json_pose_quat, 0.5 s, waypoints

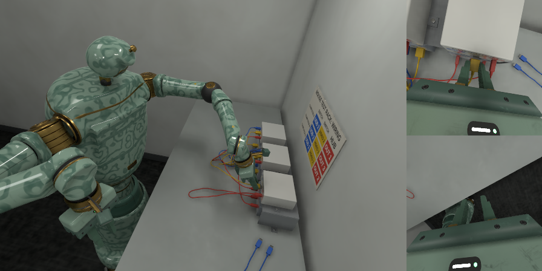R 422 -363 252, 17 0 -98, 0 -100 0, 30. L 694 121 115, 48 14 -87, 27 -96 0, 20. Base. Camera 736 -525 793, -33 73 -60, 89 46 7
{"right": {"position": [0.422, -0.363, 0.252], "rotation": [0.002, 0.996, -0.002, 0.088], "gripper": 0.030}, "left": {"position": [0.694, 0.121, 0.115], "rotation": [0.037, -0.957, -0.134, -0.256], "gripper": 0.020}, "base": [0.000, 0.000, 0.000]}

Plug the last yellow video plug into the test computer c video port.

{"right": {"position": [0.423, -0.363, 0.252]}, "left": {"position": [0.705, 0.125, 0.114], "rotation": [0.037, -0.956, -0.134, -0.258], "gripper": 0.000}}
